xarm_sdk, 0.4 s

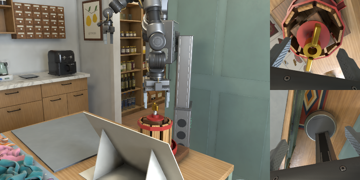R 448 -10 521, 0 0 -100, 0 -100 0, 110. L -37 629 253, 0 0 -100, -93 -37 0, 90. Base. Camera -219 1647 563, 26 -94 -22, -96 -27 0
right.set_servo_cartesian([448.1, -9.8, 521.2, -180.0, -0.2, 0.1])
right.set_gripper_position(850)
left.set_servo_cartesian([-36.6, 628.6, 253.5, 179.8, 0.1, -68.1])
left.set_gripper_position(693)
base.move(0.0, 0.0, 0.0)

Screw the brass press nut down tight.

right.set_servo_cartesian([447.8, -9.7, 521.3, -180.0, -0.2, 0.1])
left.set_servo_cartesian([-48.8, 596.6, 256.2, 179.8, 0.0, -68.1])
base.move(-0.1, 0.0, 0.0)
